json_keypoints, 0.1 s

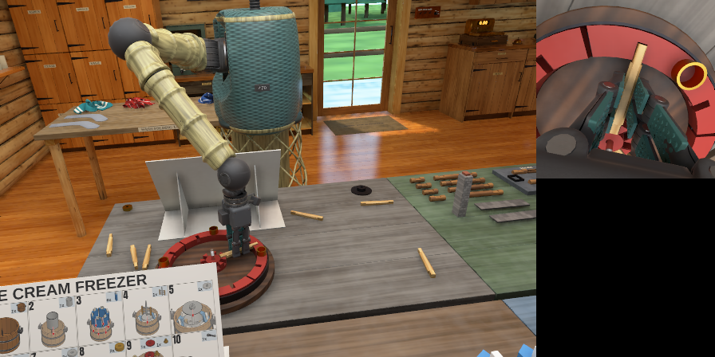R 800 -138 57, 1 -3 -100, 92 38 0, 15. Base. Camera 1705 -115 696, -90 7 -43, 10 99 -5
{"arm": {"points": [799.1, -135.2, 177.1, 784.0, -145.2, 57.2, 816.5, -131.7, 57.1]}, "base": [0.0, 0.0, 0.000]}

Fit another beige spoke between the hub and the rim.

{"arm": {"points": [800.2, -137.8, 173.1, 787.2, -144.7, 53.1, 814.4, -133.5, 53.2]}}
